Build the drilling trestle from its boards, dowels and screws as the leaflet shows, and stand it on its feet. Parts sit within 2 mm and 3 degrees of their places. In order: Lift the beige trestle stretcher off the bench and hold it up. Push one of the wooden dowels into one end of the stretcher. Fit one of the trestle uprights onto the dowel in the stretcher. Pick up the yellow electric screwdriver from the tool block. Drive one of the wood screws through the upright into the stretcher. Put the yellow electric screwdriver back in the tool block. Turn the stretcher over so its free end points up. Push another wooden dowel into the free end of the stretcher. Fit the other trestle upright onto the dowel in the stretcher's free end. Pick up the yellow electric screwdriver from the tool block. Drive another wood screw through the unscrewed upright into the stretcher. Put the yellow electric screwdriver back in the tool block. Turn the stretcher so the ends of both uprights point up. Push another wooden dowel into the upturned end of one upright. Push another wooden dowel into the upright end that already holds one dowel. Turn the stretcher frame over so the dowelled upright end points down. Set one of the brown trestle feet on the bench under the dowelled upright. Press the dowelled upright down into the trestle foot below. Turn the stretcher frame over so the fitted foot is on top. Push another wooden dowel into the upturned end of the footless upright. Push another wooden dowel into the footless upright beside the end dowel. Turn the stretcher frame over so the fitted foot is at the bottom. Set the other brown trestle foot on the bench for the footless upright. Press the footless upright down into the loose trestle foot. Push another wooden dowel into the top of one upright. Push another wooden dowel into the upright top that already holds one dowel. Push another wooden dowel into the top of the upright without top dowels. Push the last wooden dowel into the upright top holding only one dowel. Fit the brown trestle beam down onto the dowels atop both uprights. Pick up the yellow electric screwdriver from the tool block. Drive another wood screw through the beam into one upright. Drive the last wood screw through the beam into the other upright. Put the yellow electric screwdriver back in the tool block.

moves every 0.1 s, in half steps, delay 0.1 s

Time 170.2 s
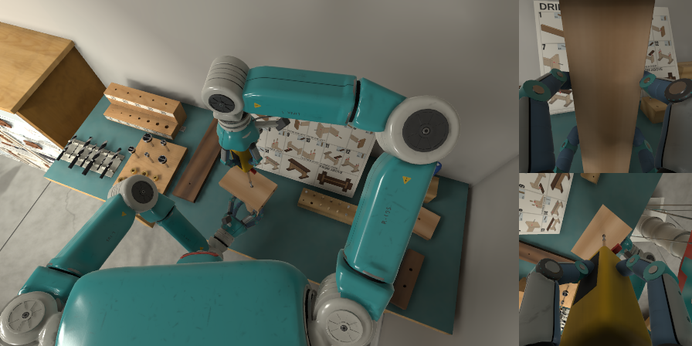C564 R481646329500600500431500428034t500475621i524500622m500523622r476500621e550598310 L478727332558500581557429459079t500548623i545500622m500455622r452500623e408673317

R501506499i452501452m501452450 Li441492461m508560461r553493474
R500506497i452501452m501452450r547501450 Li441492461m508560461r553493474
R500506497i452501452m501452450r547501450 Li441492461m508560461r553493474
R500506497i452501452m501452450r547501450 Li441492461m508560461r553493474
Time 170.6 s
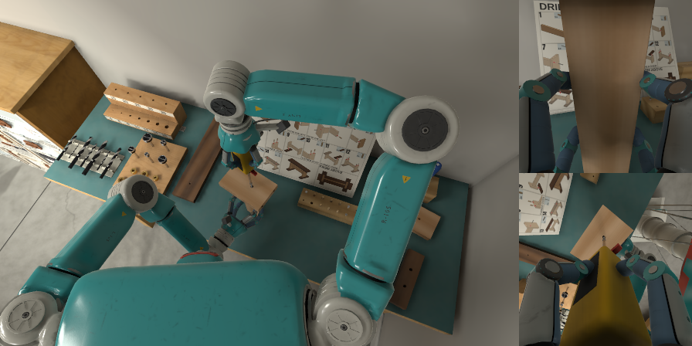C564 R481648329500600500431500428034t500475621i524500622m500523622r476500621e550599311 L478727332558500581557429459079t500548623i545500622m500455622r452500623e408673317

R500504497i452501452m501452450r547501450 Li441492461m508560461r553493474
R500504497i452501452m501452450r547501450 Li441492461m508560461r553493474
R500496497i452501452m501452450r547501451 Li441492461m508560461r553493474
Ri452501452m501452450r547501451 Li441492461m508560461r553493474
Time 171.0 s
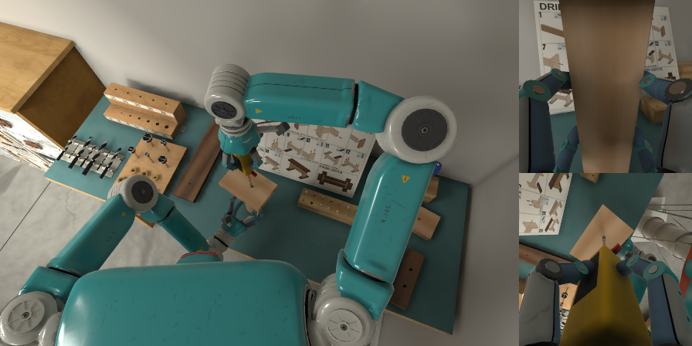C564 R481649329500600500431500428034t500475621i524500622m500523622r476500621e551599311 L478727332558500581557429459079t500548623i545500622m500455622r452500623e408673317

Ri452501452m501452450r547501451 Li441492461m508560461r553493474
Ri452501452m501452450r547501451 Li441492461m508560461r553493474
Ri452501452m501452450r547501451 Li441492461m508560461r553493474
Ri452501452m501452450r547501451 Li441492461m508560461r553493474
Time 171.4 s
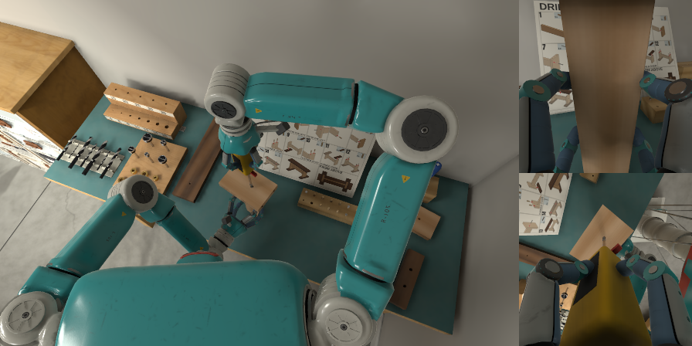C564 R481649329500600500431500428034t500475621i524500622m500523622r476500621e551599311 L478727332558500581557429459079t500548623i545500622m500455622r452500623e408673317

Ri452501452m501452450r547501451 Li441492461m508560461r553493474
R501502499i452501452m501452450r547501451 Li441492461m508560461r553493474
R501508499i452501452m501452450r547501451 Li441492461m508560461r553493474
R501514499i452501452m501452450r547501451 Li441492461m508560461r553493474
R501516499i452501452m501452450r547501451 Li441492461m508560461r553493474
